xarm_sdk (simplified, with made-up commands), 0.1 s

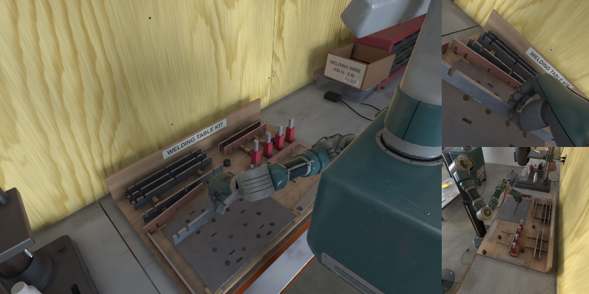R 436 2 110, 17 -3 -98, 98 -4 18, 0, tips 15 38 124, 24 53 125, 6 53 125, -10 43 56, -22 42 51. Base. Camera 22 350 749, 58 -53 -62, -70 -71 -6
arm.set_servo_cartesian([436.0, 1.5, 110.0, 169.9, 1.1, 87.7])
arm.set_gripper_position(3)
arm.move_thumb(14.8, 37.7, 123.8)
arm.move_index(23.8, 53.0, 125.2)
arm.move_middle(6.1, 53.2, 124.8)
arm.move_ring(-9.9, 43.0, 55.8)
arm.move_little(-21.8, 41.9, 51.0)
base.move(0.0, 0.0, 0.0)

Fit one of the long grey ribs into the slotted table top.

arm.set_servo_cartesian([382.2, 1.1, 104.8, 170.8, 1.2, 88.0])
arm.set_gripper_position(0)
arm.move_thumb(16.9, 54.0, 117.6)
arm.move_index(21.8, 44.6, 121.3)
arm.move_middle(5.5, 45.7, 120.8)
arm.move_ring(-10.0, 43.3, 55.7)
arm.move_little(-21.1, 41.0, 51.6)
base.move(-0.2, -0.1, 0.0)
